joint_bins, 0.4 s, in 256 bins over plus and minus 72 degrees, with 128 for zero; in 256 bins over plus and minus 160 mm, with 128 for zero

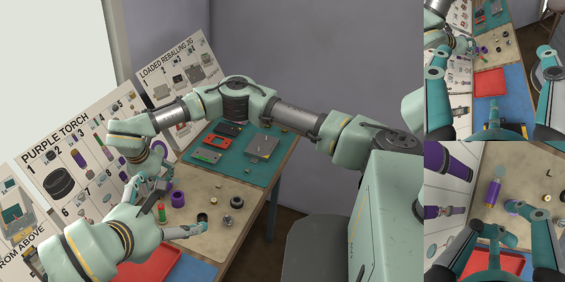R joints 94 25 -99 71 -141 127 23, 588 -256 81, -7 -35 -93, -92 39 -8, 43, tips 0 28 103, 26 15 147, -26 15 147. L joints 72 32 -41 110 -104 97 -133, 450 23 282, -3 -80 -60, -100 0 5, 142, tips 0 82 147, 71 -41 147, -71 -41 147. Torso joints 313. Camera 233 420 794, 22 -76 -61, -96 -27 -1

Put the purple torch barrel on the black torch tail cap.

130 120 113 121 128 129 199 78 128 128 128 128 128 128 128 128 128 128 128 128 128 128 128 128 255 128 128 128 128 128 128 128 128 128 128
